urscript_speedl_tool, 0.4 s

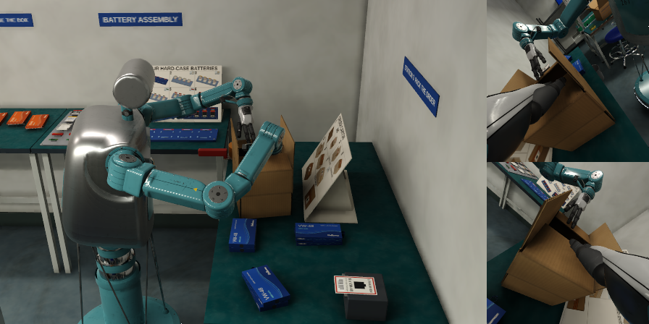R 78 868 1661, 1 100 2, 11 -2 99, 30, tips 55 104 74, 26 143 97, 4 155 100. L -1 884 1974, 1 100 -3, -25 3 97, 32, tips 55 -104 74, 27 -144 96, 5 -158 96. Base. Camera 1066, -1 45 90, 100 1 0

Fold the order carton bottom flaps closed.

speedl(in_tool([-0.036, 0.029, 0.030, -0.14, 0.01, -0.25]), a=5) # right
rq_move(180) # right
set_thumb([0.000, 0.000, 0.000]) # right
set_index([0.000, 0.000, 0.000]) # right
set_middle([0.000, -0.003, 0.002]) # right
speedl(in_tool([0.000, 0.000, 0.000, 0.00, 0.00, 0.00]), a=5) # left
rq_move(184) # left
set_thumb([0.000, 0.000, 0.000]) # left
set_index([0.002, -0.002, 0.000]) # left
set_middle([0.000, 0.013, 0.014]) # left
set_base([0.000, 0.000, 0.000])
